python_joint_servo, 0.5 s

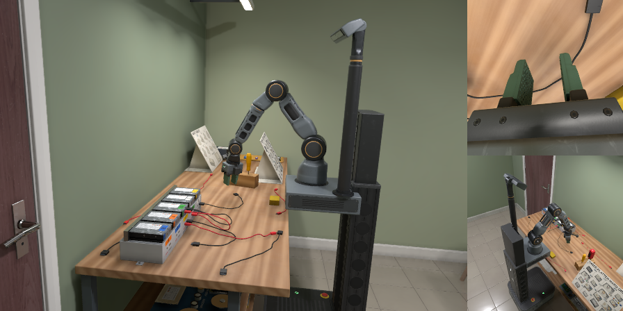R joints 7 30 122 -16 21 53, 459 -67 101, 12 -12 -99, -71 -70 -1, 37. Torso joints 548. Base. Camera 216 1671 598, 13 -97 -20, -99 -14 3
arm.servo_j([0.120, 0.520, 2.128, -0.283, 0.369, 0.928])
arm.gripper.move(0.037)
torso.move(0.548)
base.move(0.000, 0.000, 0.000)

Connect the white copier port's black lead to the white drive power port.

arm.servo_j([0.329, 0.630, 2.113, -0.390, 0.288, 1.097])
